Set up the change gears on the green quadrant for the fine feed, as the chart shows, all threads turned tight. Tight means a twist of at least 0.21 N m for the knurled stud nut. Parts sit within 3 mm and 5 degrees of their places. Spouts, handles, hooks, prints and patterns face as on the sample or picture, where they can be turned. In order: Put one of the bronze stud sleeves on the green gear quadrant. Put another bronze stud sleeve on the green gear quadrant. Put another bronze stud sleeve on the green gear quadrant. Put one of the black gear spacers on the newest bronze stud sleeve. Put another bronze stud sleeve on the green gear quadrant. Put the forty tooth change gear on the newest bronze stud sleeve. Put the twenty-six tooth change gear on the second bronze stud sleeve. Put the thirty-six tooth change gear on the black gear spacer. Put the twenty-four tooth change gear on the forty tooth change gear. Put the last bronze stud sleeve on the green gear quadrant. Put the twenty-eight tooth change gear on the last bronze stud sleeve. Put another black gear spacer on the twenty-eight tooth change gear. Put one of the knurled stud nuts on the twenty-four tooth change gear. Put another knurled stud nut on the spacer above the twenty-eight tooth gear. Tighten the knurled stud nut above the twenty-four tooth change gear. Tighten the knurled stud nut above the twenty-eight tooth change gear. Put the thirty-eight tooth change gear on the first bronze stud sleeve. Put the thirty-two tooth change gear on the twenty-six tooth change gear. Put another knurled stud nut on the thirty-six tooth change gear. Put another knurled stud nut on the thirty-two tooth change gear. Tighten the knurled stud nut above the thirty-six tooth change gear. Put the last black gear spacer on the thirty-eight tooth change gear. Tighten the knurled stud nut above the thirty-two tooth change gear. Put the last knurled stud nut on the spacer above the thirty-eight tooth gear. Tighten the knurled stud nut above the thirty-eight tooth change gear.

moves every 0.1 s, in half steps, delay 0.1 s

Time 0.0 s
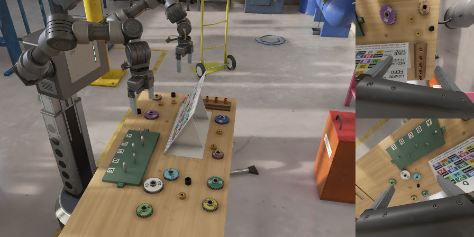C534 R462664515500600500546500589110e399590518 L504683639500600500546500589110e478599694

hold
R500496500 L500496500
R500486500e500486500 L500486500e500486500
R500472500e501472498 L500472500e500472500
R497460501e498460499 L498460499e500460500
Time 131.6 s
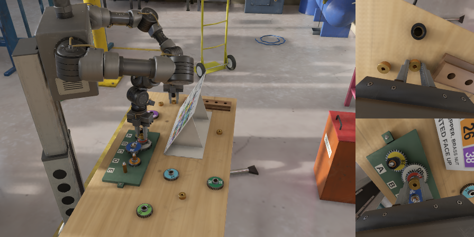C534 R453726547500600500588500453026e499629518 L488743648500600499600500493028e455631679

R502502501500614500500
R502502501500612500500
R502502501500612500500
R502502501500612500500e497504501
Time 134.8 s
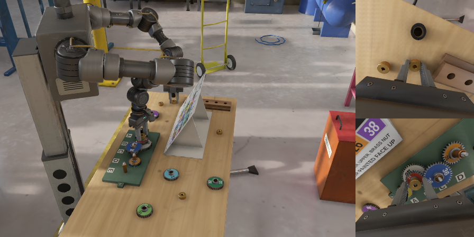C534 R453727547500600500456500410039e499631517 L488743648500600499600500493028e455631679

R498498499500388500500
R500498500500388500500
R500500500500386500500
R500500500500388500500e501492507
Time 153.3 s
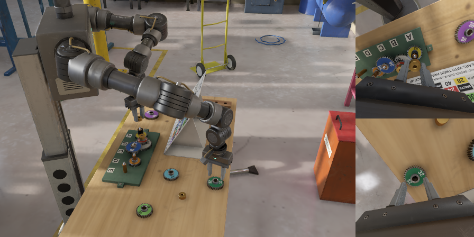C534 R533733487500600500413500550044e493625460 L449713564500600500569500572028e472620613

hold
hold
hold
hold
hold
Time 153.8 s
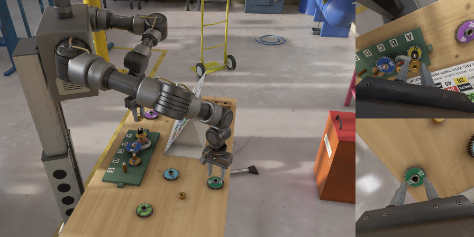C534 R533733487500600500415500552044e493625459 L449713564500600500569500572028e472620613

R499500502
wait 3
R497516501 L499536502500488500500
R497532501 L497568501500476500500
R497534501 L497564501500482500500
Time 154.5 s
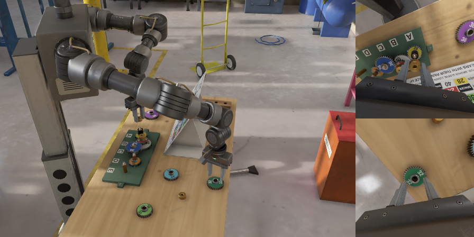C534 R533734487500600500415500552044e493626460 L449716564500600500567500575028e472622614

R501524503 L500536500
R500514500 L500518500
L499510502
hold
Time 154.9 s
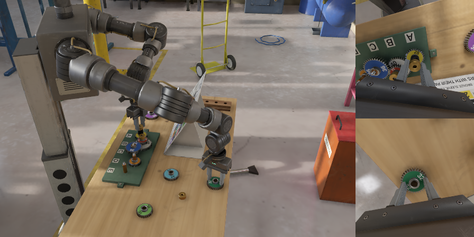C534 R533740487500600500415500552044e493630462 L449726564500600500561500580028e471631614

hold
R500500500
hold
R499500502500500500460 L500502500500506500500
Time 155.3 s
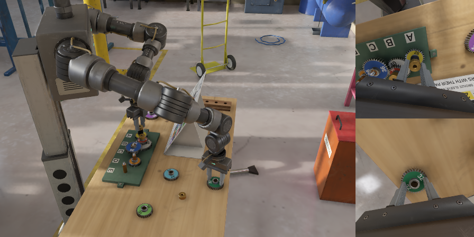C534 R533740487500600500415500552044e493630462 L449726564500600500561500580028e471631614

R500500500500500500460 L498502499500546500500
R500500500500500500460 L497502501500588500500
L499502502500608500500e500500500
L499502502500612500500
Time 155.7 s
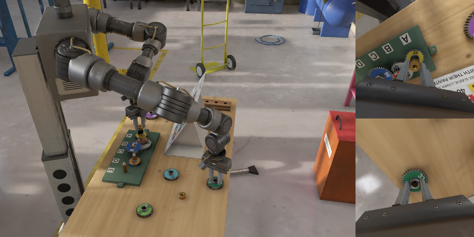C534 R533740487500600500415500552027e493630462 L449726564500600500583500556028e471629613

L499502502500612500500e500500500
L499502502500610500500e500502500
L499502502500612500500
L499502502500612500500e499504502
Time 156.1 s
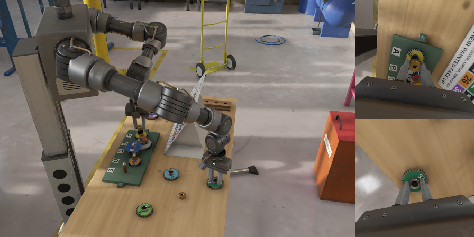C534 R533740487500600500415500552027e493631462 L449726564500600500597500478028e471630613

L501502503500612500500
L502502501500612500500e500500500
L502502501500612500500e500506504
L502502501500610500500
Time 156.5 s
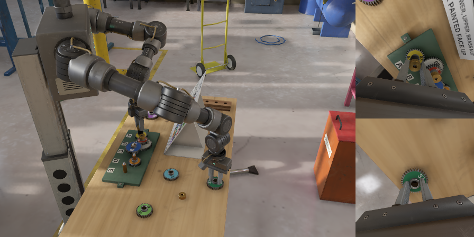C534 R533740487500600500415500552027e493631462 L448726564500600500549500413028e471629613

L502502501500612500500e498506499
L502502501500612500500e498510504
L502502501500610500500
L503502499500612500500e500502500
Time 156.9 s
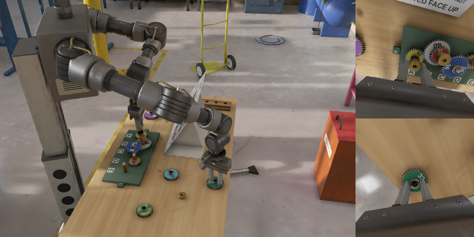C534 R533740487500600500415500552027e493630462 L448726564500600500459500409028e471629613

L503502499500610500500
L503502499498610499500e501494498
L501502498498610499500e498508504
L501502498500612500500
